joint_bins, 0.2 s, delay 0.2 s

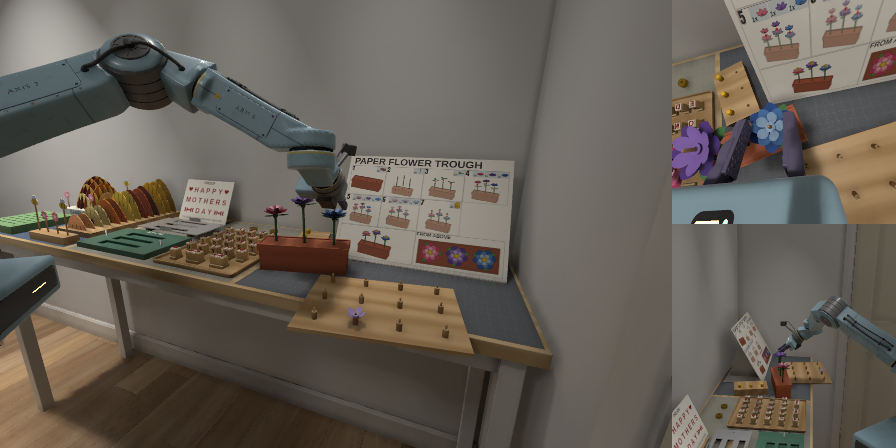R joints -21 61 -47 77 -55 -77 -86, 780 82 945, 52 58 -63, 75 -66 1, 39. Torso joints 507. Camera 538 -556 1084, 33 91 -26, 94 -34 2

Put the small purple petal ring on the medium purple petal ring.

130 122 122 135 121 130 134 137 128
